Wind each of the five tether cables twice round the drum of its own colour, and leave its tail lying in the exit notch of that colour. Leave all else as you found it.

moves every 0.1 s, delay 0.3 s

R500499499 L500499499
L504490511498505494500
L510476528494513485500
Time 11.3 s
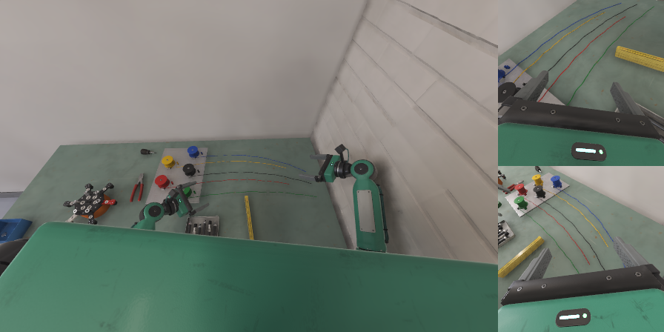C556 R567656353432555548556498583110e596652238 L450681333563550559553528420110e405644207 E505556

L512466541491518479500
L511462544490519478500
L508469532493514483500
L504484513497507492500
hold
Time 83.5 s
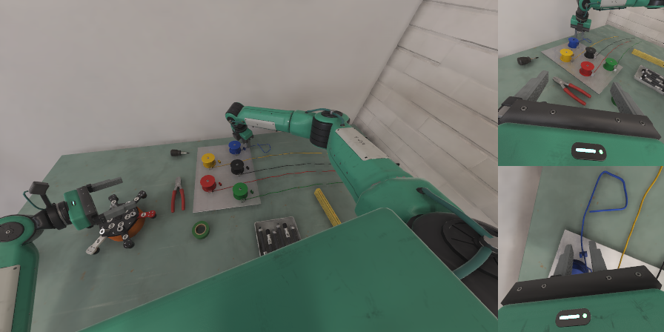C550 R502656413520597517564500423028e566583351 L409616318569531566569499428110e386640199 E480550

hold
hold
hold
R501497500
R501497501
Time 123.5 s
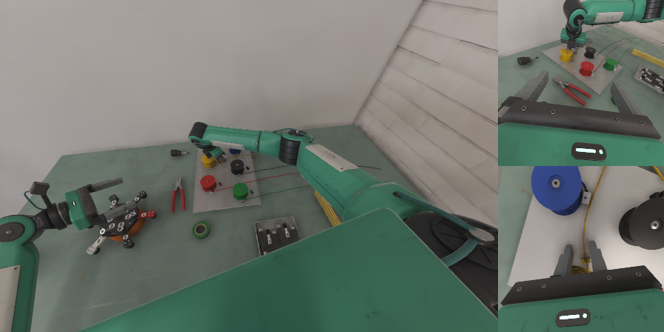C550 R472660391527594522564500423028e542596345 L409617319569531566569499428110e386640199 E480550

hold
hold
R501499499500500500471
hold
hold
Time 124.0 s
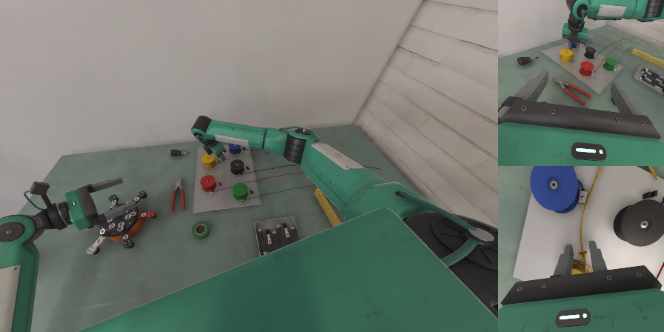C550 R471656390520597517564500423028e547596346 L409617319569531566569499428110e386640199 E480550

hold
R501502500499500501500
R501507499498500502500
R500510499498500502500
R500509501
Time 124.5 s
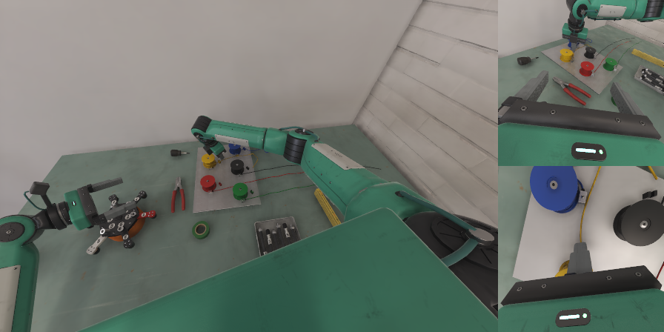C550 R471656390520597517564500423000e547596346 L409617319569531566569500428110e386640199 E480550

R500505501500500501500
hold
R501494500
R501483500
R502470499501500499516
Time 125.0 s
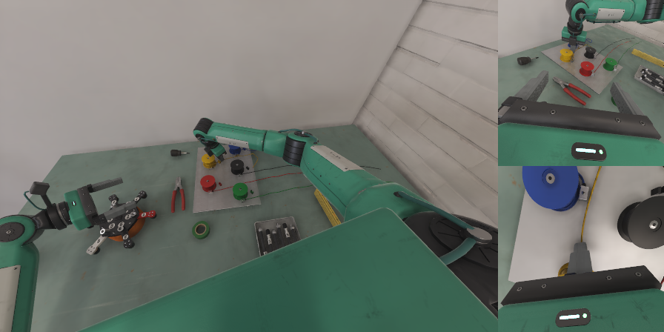C550 R471660390518597514564500423000e546598345 L409617319569531566569500428110e386640199 E480550

R502459498503500497500
R499458496504500495525
R495466493505500493500
R494479493505500494500
R497490497
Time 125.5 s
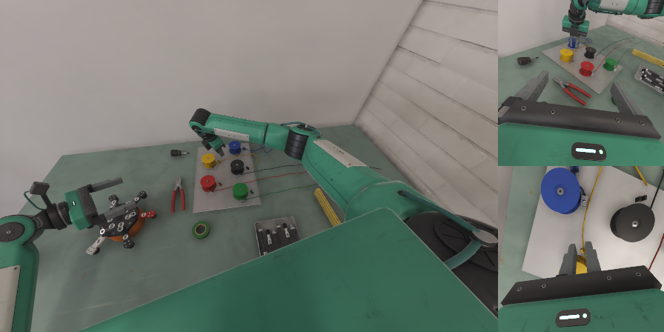C550 R471647390520596517564500423026e547593347 L409616318569531566569500428110e386640199 E480550

hold
hold
hold
hold
B499500500
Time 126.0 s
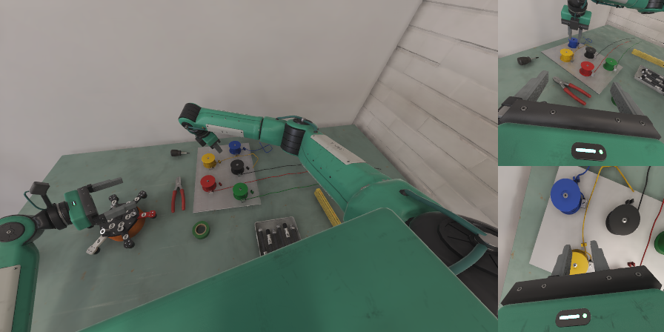C550 R469639388527594522564500423033e543588348 L409617319569531566569499428110e386640199 E480550

B491502500
B478505501
B463508501
B452511501
B447512500
B449511500
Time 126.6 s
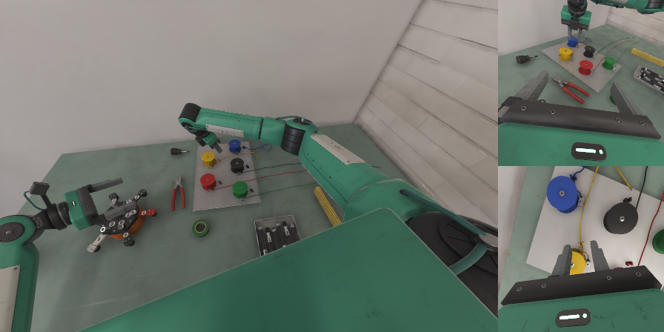C551 R469640387527594521563500423033e544587346 L409617318569531565569499428110e386639196 E480550

B456509501
B468507501
B484504500
hold
hold
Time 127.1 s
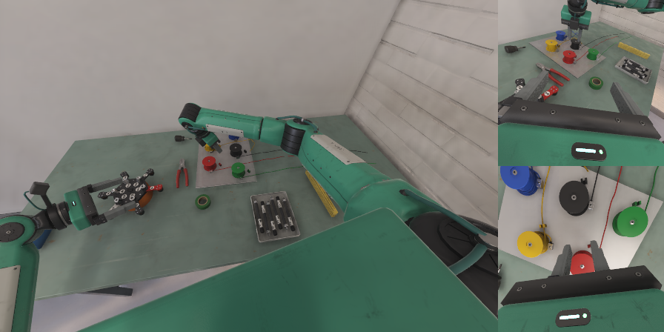C550 R469639389526594522564500423033e543588349 L409616319569531566569500428110e386640200 E480550

hold
hold
hold
hold
hold
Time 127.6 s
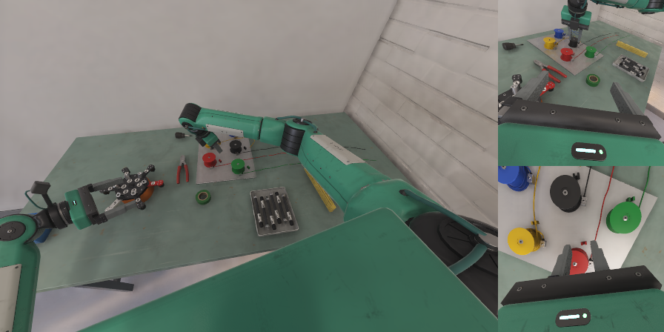C550 R469640388527594522563500423033e543588347 L409617319569531566569499428110e386640198 E480550

hold
hold
R529497504500503500500
R557496509501505499500
R571497512501506499500
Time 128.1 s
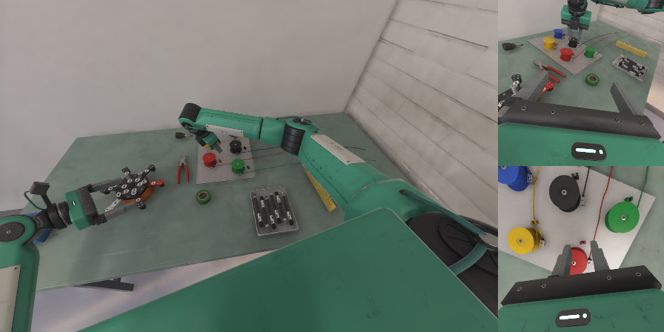C550 R469639388526594522564500423033e543588348 L409617319569531566569499428110e386640199 E480550

R570497511501507499497
R568496511501507499500
R566497510500506498500
R567498510500506498500
R567498511500507498500
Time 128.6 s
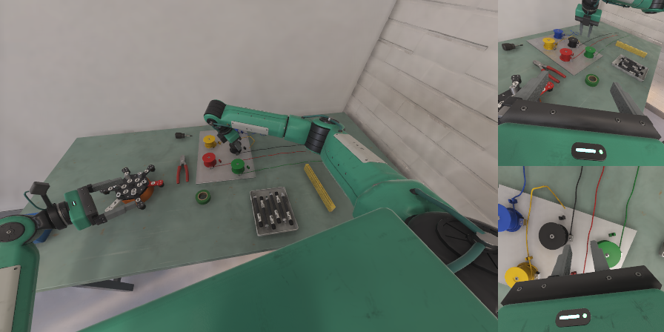C550 R495638392529593521557501418032e566588349 L409616318569531566569500428110e385640198 E480550

R568498511501507499500
R567498511501507499500
R567499510500507498500
R566500510500507498497
R566500511501507498500
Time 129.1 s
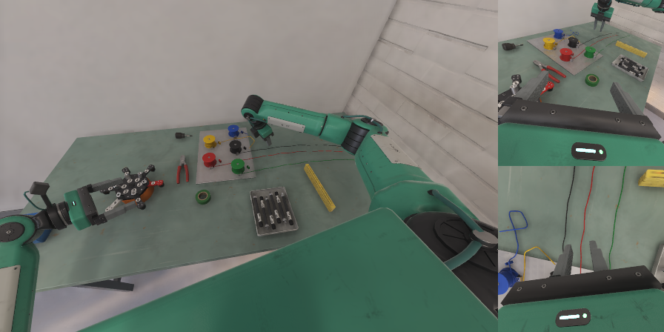C550 R534637399534592518545501411030e599585343 L409616318569531566569500428110e385640199 E480550

R567499511501507498500
R566500511501508498500
R566500510501508498500
R566501510500508498500e522490486
R566501510500509498497
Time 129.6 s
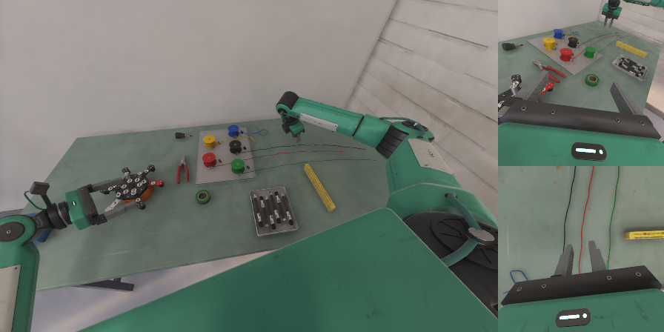C550 R567637405539591514535500406027e615582335 L409616319569531566569500428110e385640199 E480550

R566501511501509498500
R566502510501510498500
R566503510501511497500
R564504510501513497496
R562506509501518495500
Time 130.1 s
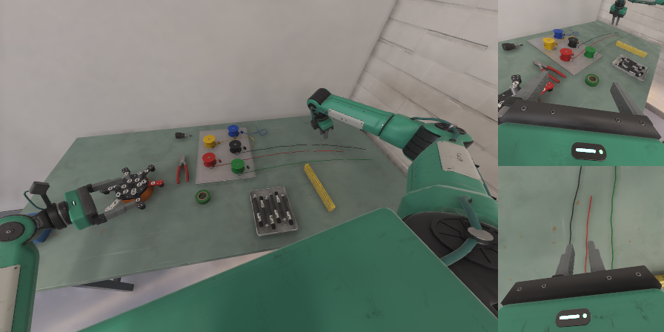C550 R602638410544590508519500402024e627578327 L409616319569531566569500428110e385640199 E480550

R554508508500521494500
R531505504500514496500
hold
R499498499501501499500
hold
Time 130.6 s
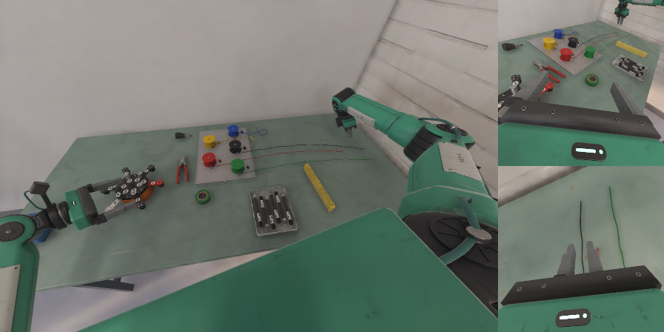C550 R636642416550587494490499401020e625579328 L409616319569531566569500428110e385640199 E480550

R499499499
hold
hold
R513507496501501507500
R526516493502502515500
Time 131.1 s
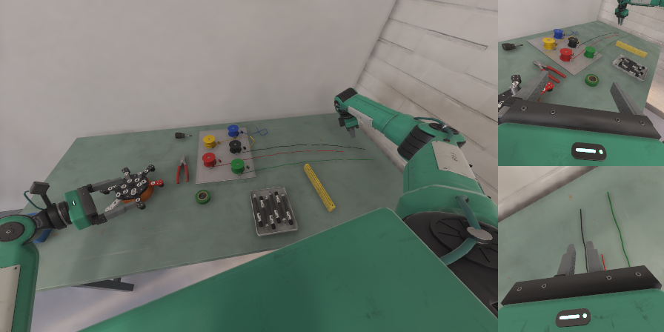C550 R639642416551586492485500401020e624579329 L409616319569531566569500428110e385640199 E480550

R527524493504503521500
R517528495505503523500
R510529497503502515500
R504527498501501506500
R500522498
